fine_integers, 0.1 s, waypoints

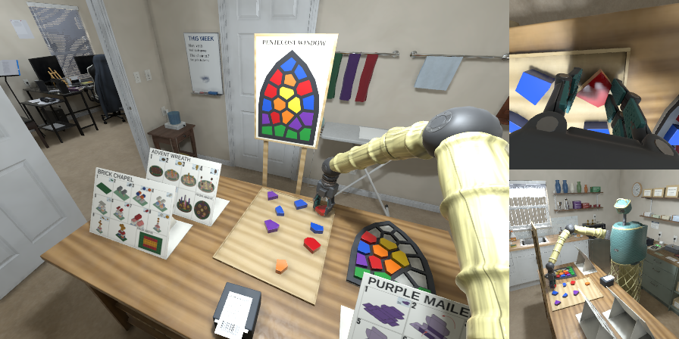R 893 -337 910, 0 0 -100, -71 -70 0, 51. Base. Head 0 33. Camera 140 -1 1627, 83 0 -55, 0 -100 0
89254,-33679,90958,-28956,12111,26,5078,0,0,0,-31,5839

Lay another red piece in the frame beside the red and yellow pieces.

89251,-34679,93958,-28962,12113,16,3939,12,10,-7,-7,5845
